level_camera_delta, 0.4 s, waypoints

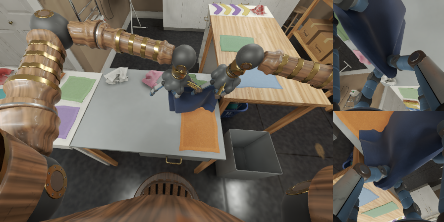R 253 560 487, -8 94 33, -24 -34 91, 3, tips 0 -8 177, 116 0 177, 0 15 178, -116 0 177. L 34 560 480, -8 94 33, 24 34 -91, 3, tips 0 8 175, 124 0 174, 2 -15 175, -115 0 177. Base. Head 5 58. Camera 1671, 0 85 53, 100 0 0

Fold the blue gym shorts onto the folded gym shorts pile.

R503501500498500500497t500528478i500500500m499457465r500500500 L503500500499500500497t500477482i505500497m498534472r500500500 E500500
